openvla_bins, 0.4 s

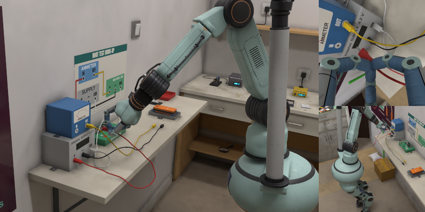R -173 86 1212, -63 61 48, 65 75 -10, 1, tips 0 -9 131, 9 3 133, -8 2 134. Base. Camera 644, 7 -94 -33

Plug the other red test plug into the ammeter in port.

82 138 120 136 115 130 0 128 128 128 128 128 128 128 128 128 128 128 128
